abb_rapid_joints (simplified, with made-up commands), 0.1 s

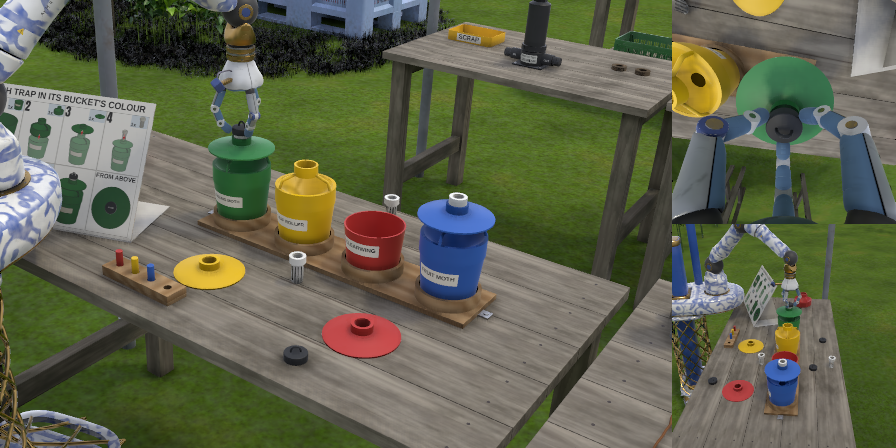R joints 36 35 -7 86 4 59 -98, 455 -341 231, 0 -1 -100, 58 82 -1, 42, tips 0 -29 146, 25 15 145, -26 14 146. Torso joints 582. Base. Camera -1126 -1125 875, 85 30 -44, 35 -93 4
MoveAbsJ [35.5,35.3,-7.3,85.6,4.3,59.1,-98.3], v10, fine, tool0;
g_MoveTo 42.4;
Set_thumb [0.0,-28.7,145.9];
Set_index [25.0,14.7,145.5];
Set_middle [-26.4,14.3,146.0];
Set_torso [581.8];
Set_base [0.0,0.0,0.0];

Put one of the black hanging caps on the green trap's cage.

MoveAbsJ [35.5,34.7,-7.3,85.1,4.2,60.1,-98.2], v30, fine, tool0;
g_MoveTo 43.0;
Set_thumb [0.0,-29.3,145.8];
Set_index [25.4,15.0,145.4];
Set_middle [-25.8,13.7,145.8];
